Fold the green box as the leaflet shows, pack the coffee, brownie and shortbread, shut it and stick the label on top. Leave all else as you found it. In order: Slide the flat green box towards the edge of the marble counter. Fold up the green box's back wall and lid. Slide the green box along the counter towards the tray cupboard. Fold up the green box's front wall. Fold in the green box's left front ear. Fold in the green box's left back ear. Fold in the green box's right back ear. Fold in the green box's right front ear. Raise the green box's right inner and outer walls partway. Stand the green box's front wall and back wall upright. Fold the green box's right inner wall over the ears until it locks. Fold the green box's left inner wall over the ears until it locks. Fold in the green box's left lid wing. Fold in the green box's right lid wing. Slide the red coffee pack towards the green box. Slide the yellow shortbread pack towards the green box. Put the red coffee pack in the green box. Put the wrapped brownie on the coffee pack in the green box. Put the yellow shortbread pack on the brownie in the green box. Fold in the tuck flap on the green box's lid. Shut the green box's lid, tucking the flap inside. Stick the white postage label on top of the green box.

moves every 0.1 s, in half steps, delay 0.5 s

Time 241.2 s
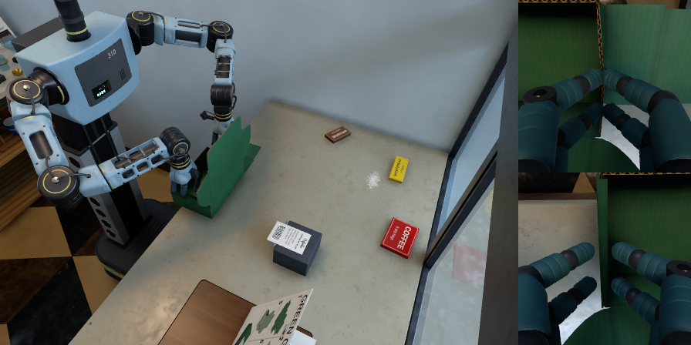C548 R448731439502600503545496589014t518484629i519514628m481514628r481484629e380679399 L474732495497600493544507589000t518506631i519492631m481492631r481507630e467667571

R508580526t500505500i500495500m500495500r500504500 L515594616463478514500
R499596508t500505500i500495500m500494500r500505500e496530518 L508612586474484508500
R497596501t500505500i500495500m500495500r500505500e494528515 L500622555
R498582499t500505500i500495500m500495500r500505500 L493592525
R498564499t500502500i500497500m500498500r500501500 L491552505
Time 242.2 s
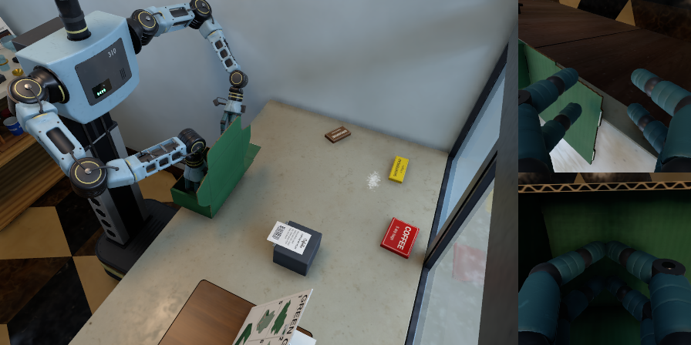C548 R453750455500600500545500589000t518494632i519508631m481507632r481494631e391686412 L474756538482578441523562575045t518531631i519469632m481470631r481531631e442664613

Rt500525483i500463472m500462471r500537471 L490442469
Rt500526483i500463471m500462470r500537470 L496412479
Rt500525483 L498396475
L491390461
L481392450
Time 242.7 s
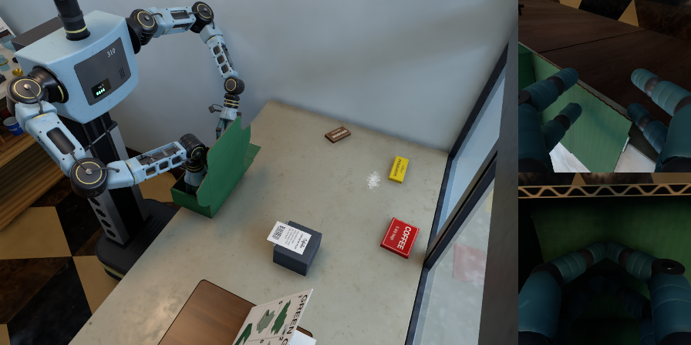C548 R453754455500600500545500589000t518496631i519507631m481506631r481495631e390688413 L470757527482579441523562575045t518531631i519469632m481470631r481531631e445667610

L469400436
L463412425r500498499e519492487
L457430418r500497499
L456446415
L458464421
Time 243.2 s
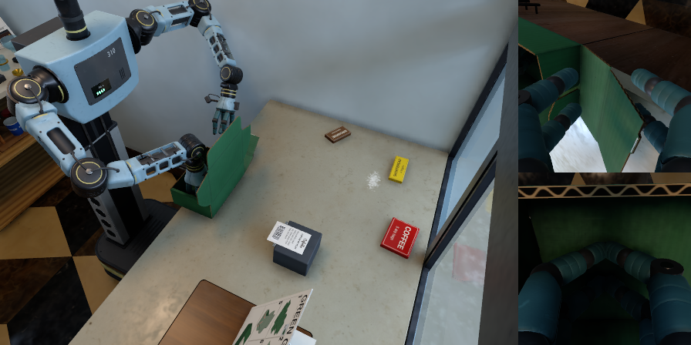C548 R453754455501600500545500589000t518496630i519505630m481505631r481496631e390688413 L469738521483579441523561576045t518531631i519469632m481470631r481532631e443662612

L464474432r500496500
L483468469
L504456511
L526448551
L534448567
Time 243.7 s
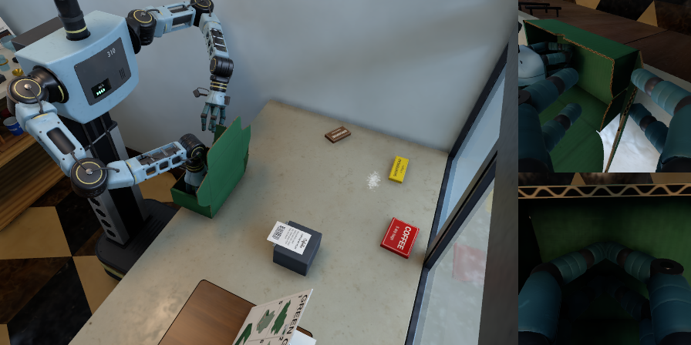C548 R453754455501600500545500589000t518496630i519506630m481505631r481496631e390688413 L461722506482579441523561576045t518531631i519469632m481470631r481532631e447660609

L527462553
hold
Lr500501500
L500498500r500502500
hold
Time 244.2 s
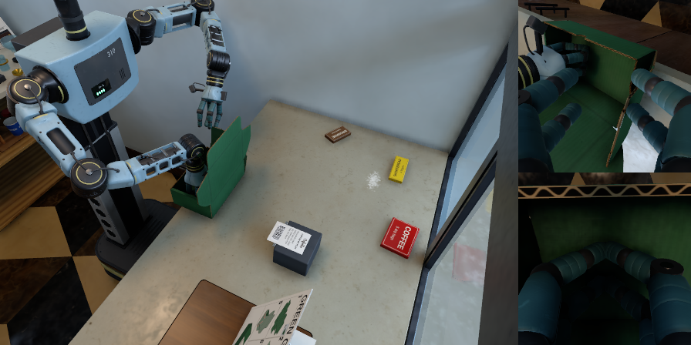C548 R453754455501600500545500589000t518496630i519506630m481505631r481496631e390688413 L460714505483579441523562575045t518531631i519469632m481470631r481529631e448660608

hold
hold
hold
hold
hold
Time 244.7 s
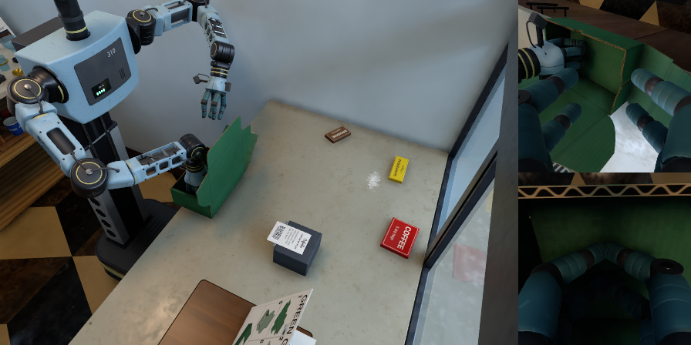C548 R453754455501600500545500589000t518496630i519506630m481505631r481496631e390688413 L463710510482579441523562575045t518531631i519469632m481470631r481530631e444657612

L533520525503504499500
L567542551505510498500
L594560570508514497500
L602566576509514495500
L604568576509514495500
L601568577511514496500
L599574574511514496500e532520468
L587586565509512495500
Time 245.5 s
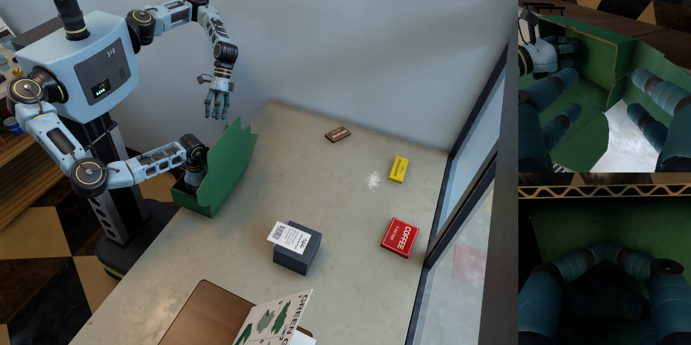C548 R453754455501600500545500589000t518496630i519506630m481505631r481496631e390688413 L467713514481579442525561575045t518531631i519469632m481470631r481530631e443657613

L559608539506508496500
L528620515
L507592499503502497500
L499548493t500502500i500498500m500497500r500503500
L489498475
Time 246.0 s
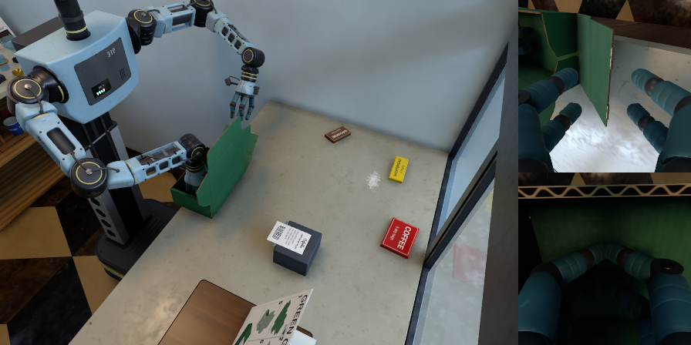C548 R453754455501600500545500589000t518496630i519505630m481505631r481496631e390688413 L489727530477583449534556575045t518531631i519469632m481470631r481530631e448661608

L479468458
L470452443m500499500
L467444435t500503500i500496500m500497500r500503500
L464444432
L462446427t500505500i500495500m500494500r500505500
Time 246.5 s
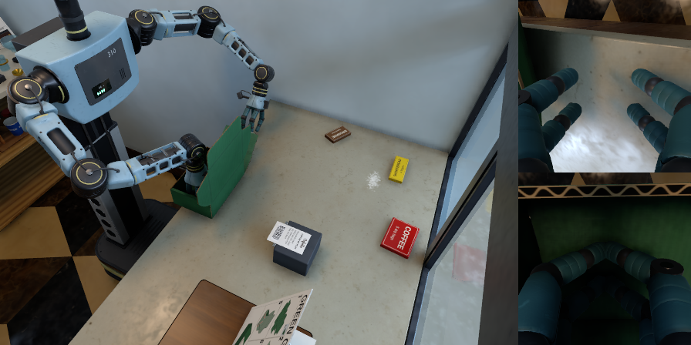C548 R453754455501600500545500589000t518496630i519506630m481505631r481496631e390688413 L496747535476584452538554575046t518531631i519469632m481469631r481531631e453668601

L458452421e517490481
L457462413t500505500i500495500m500493500r500505500
L455474413m500494500
L456484415t500505500i500495500m500492500r500505500
L460494423m500493500
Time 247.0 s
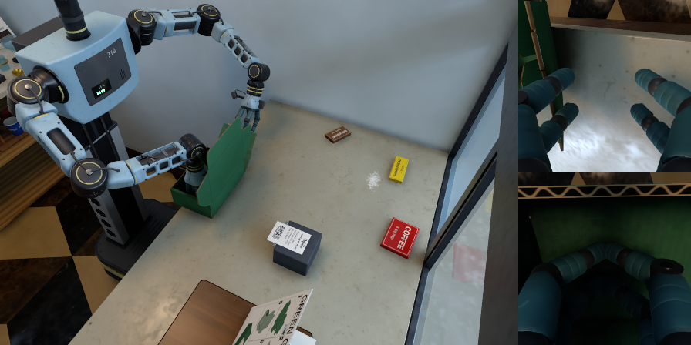C548 R453754455501600500545500589000t518496630i519505630m481505631r481496631e390688413 L491738525477585453538553576053t518535631i519466631m481466631r481534631e453666602

L462502428
L464512432
L466524437
L471536441
L472546449
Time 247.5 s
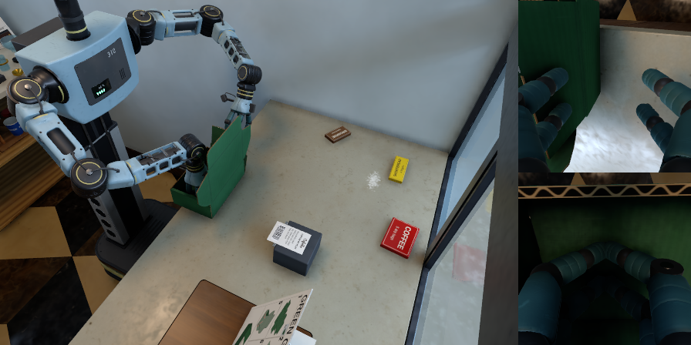C548 R453754455501600500545500589000t518496630i519505630m481505631r481496631e390688413 L482731507477585453538553576065t518541632i519460631m481459631r481540631e457665597

L477550457
L485550469i500498500m500501500e507520468
L491550485m500503500e503518477
L498550495503500497500t500497500i500501500m500505500r500498500e503512484
L496540494514500493500t500500499i500501500m500501500r500499500
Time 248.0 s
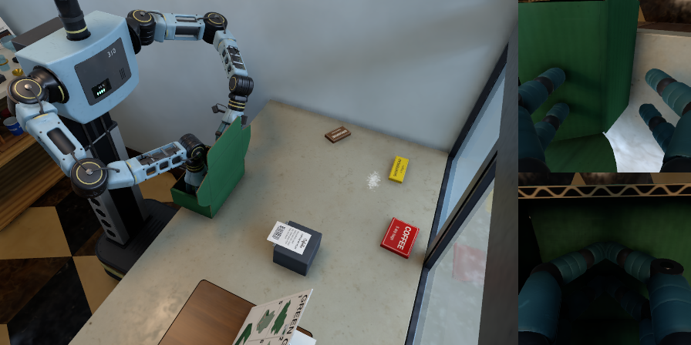C548 R453754455501600500545500589000t518496630i519505630m481505631r481496631e390688413 L476734494476585452538553576069t518543632i519458631m481456631r481542631e461669589

L493528486525500487500t500496500i500509500m500508500r500491500
L492516483533500484500t500496500i500510500m500508500r500491500
L494514489537498481500t500494500i500511500m500509500r500490500
L498514495537498481500t500494499i500510499m500508499r500491499
L499512497535500480500
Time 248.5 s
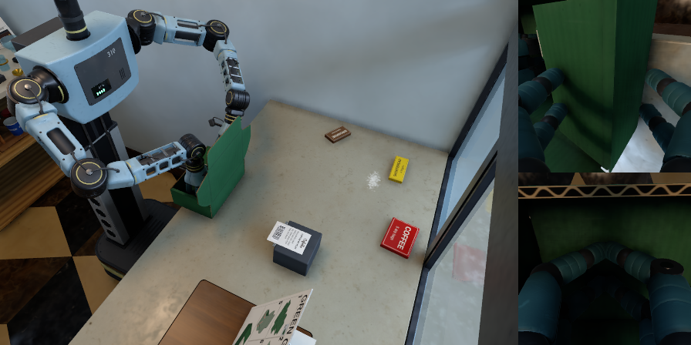C548 R453754455501600500545500589000t518496630i519506630m481505631r481496631e390688413 L473744488476585452538553575069t518543632i519457631m481456631r481542631e462673583

L501512498531500483500m500504500
L500510500529500484500t500499500
L502508501523500488500
L503506503517500490500t500493500i500509499m500507499r500491499
L502504505m500508499r500491499
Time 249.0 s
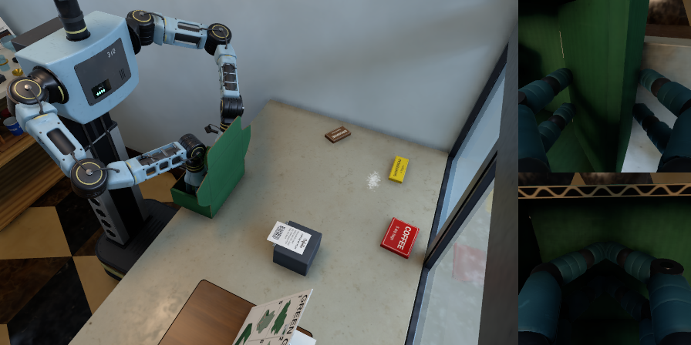C548 R453754455501600500545500589000t518496630i519506630m481505631r481496631e390688413 L472749487485595471542532585054t518536631i519466631m481465631r481534631e466672573

L502504505t500493499i500509499m500508499r500491499
L502502505t500493499i500511498m500509498r500490498
L504502506t500493499i500512498m500510498r500488498
L504500506t500493499i500513497m500511498r500487497
L504500506t500493499i500512497m500510498r500486497
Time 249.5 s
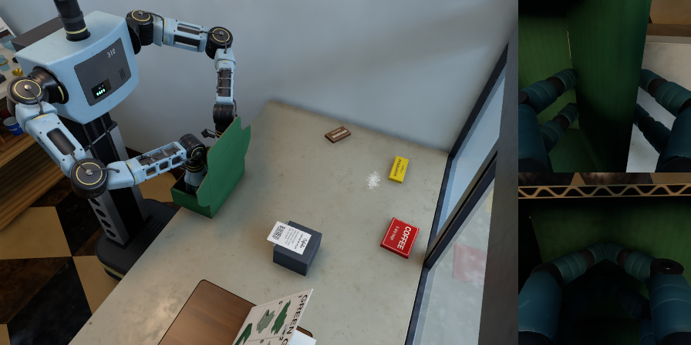C548 R453754455501600500545500589000t518496630i519506630m481505631r481496631e390688413 L472751487495599490544511589045t518532630i519471630m481470631r481528630e467671564

L502500505t500492499i500512497m500510498r500486496
L504500506i500514496m500511497r500485496
L504500506t500493498i500515495m500513496r500485495
L504500506i500517493m500515494r500484494
L503502508t500493497i500519492m500517493r500484493
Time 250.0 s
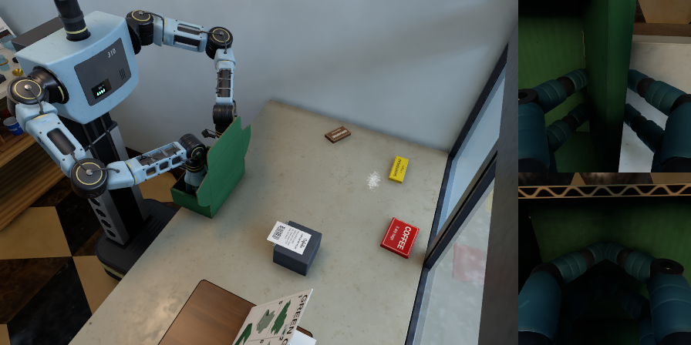C548 R453754455501600500545500589000t518496630i519506630m481505631r481496631e390688413 L473751489497600492544509589025t518521629i519481629m481480629r481520630e467671565

L505502509t500493497i500521492m500518493r500483493
Lt500492497i500522491m500519492r500482492
Lt500492497i500523490m500520492r500481492
Lt500491497i500524490m500521491r500480491
Lt500491496i500524489m500521491r500480490
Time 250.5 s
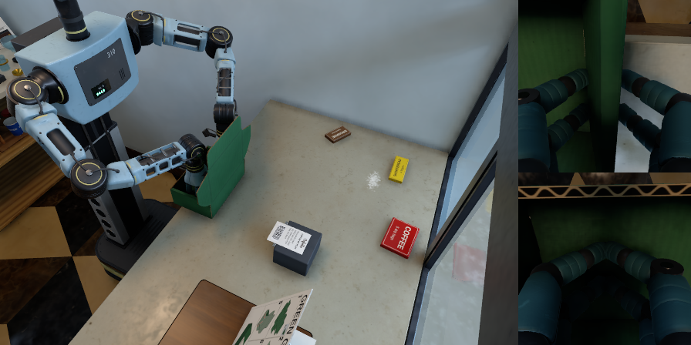C548 R453754455501600500545499589000t518496630i519506630m481505631r481496630e390688413 L474751490496600492544509589021t518517629i519480630m481481630r481517630e467671566

L502500505r500480490
L501498503t500492497r500481490
Lt500489496i500520490m500517492r500477488
Lt500488496i500521490m500518492r500476488
L499496502492502503500t500493498i500516494m500513495r500482492
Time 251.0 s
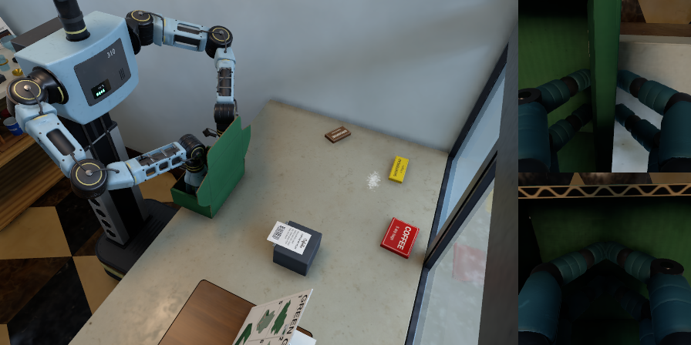C548 R453754455501600500545499589000t518496630i519506630m481505631r481496630e390688413 L474751490496600491544509589014t518515628i519484629m481484629r481514629e467671566

L501498503480502511500t500496499i500512495m500510497r500486494
L501498503471500516500t500498500i500510496m500507498r500488495
L502500505469500515500t500499500i500508497m500505498r500490496
L501500503472500514500i500507497m500504498r500492496e489506541
L501500503475500513500t500501500i500506497m500504498r500493497
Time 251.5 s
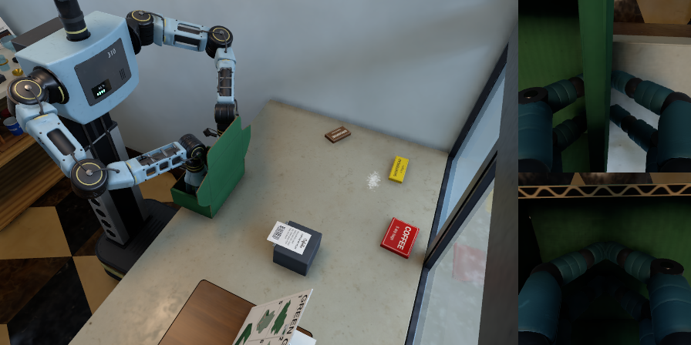C548 R453754455501600500545500589000t518496630i519506630m481505631r481496631e390688413 L474752491496600492544509589004t518510627i519490628m481490627r481510628e467671566

L501502503472502514500m500503498r500494497
L500504504466502518500i500506497r500495498
L500506504467500516500i500505498m500503499
L501510503473500512500t500501501r500496499
L502510501483500508500
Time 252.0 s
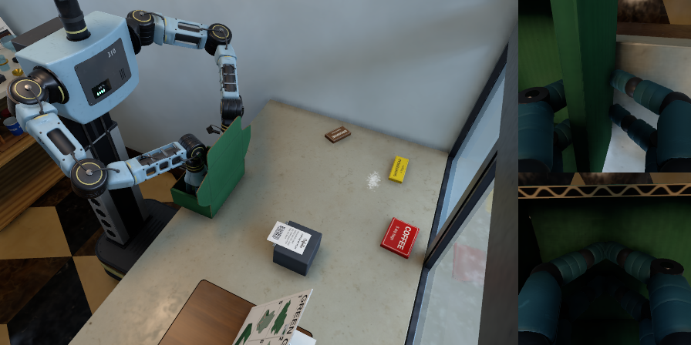C548 R453754455501600500545500589000t518496630i519506630m481505631r481496631e390688413 L474751491488596475543528586006t518511628i519489629m481488629r481511629e465672575

Li500506498r500497500
Lt500499500
Li500506498m500504498r500497500
hold
hold
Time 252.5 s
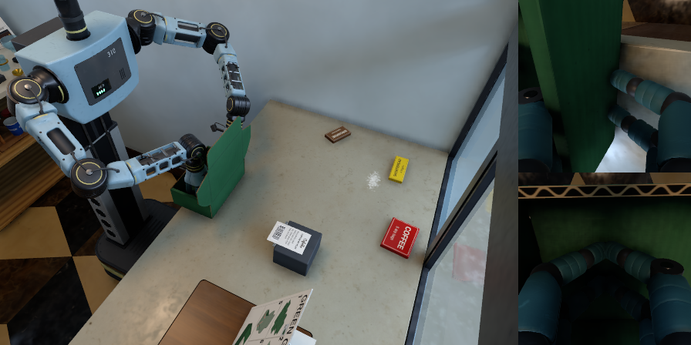C548 R453754455501600500545500589000t518496630i519506630m481505631r481496631e390688413 L475752491478587456539549578009t518513629i519487630m481487629r481510628e462675582

L499510502494502504500t500494497i500514494m500512495r500489496
L499512502491502505500t500487493i500525487m500523489r500479490
L499512502491502505500t500484491i500529483m500527485r500475486
Lt500485492i500528484r500475486
Lt500486493i500527485
